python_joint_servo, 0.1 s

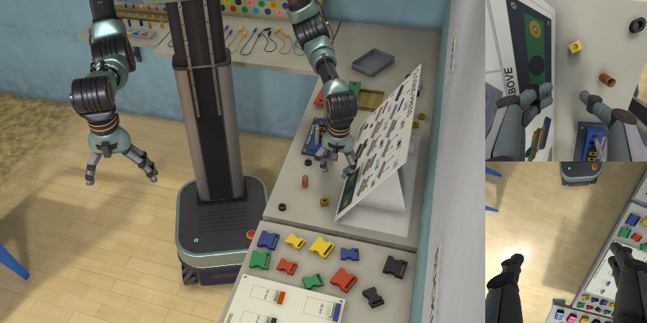R joints 45 -8 68 -6 -112 -87, 620 -171 322, 0 0 -100, 0 100 0, 126, tips 0 -75 146, 12 74 147, -12 74 147. L joints 3 22 81 22 -85 64, 425 382 82, -1 -1 -100, -38 -92 1, 40, tips 0 29 146, 12 -28 147, -12 -28 147. Torso joints 901. Base. Camera 1454 117 1102, -73 0 -68, 7 100 -8
right.servo_j([0.779, -0.141, 1.180, -0.110, -1.961, -1.514])
right.gripper.move(0.126)
right.move_thumb(0.000, -0.075, 0.146)
right.move_index(0.012, 0.074, 0.147)
right.move_middle(-0.012, 0.074, 0.147)
left.servo_j([0.049, 0.375, 1.422, 0.385, -1.492, 1.121])
left.gripper.move(0.040)
left.move_thumb(0.000, 0.029, 0.146)
left.move_index(0.012, -0.028, 0.147)
left.move_middle(-0.012, -0.028, 0.147)
torso.move(0.901)
base.move(0.000, 0.000, 0.000)

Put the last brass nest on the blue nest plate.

right.servo_j([0.778, -0.141, 1.183, -0.110, -1.963, -1.514])
left.servo_j([0.190, 0.266, 1.256, 0.262, -1.463, 1.182])
left.gripper.move(0.041)
left.move_thumb(0.000, 0.030, 0.146)
left.move_middle(-0.012, -0.029, 0.147)
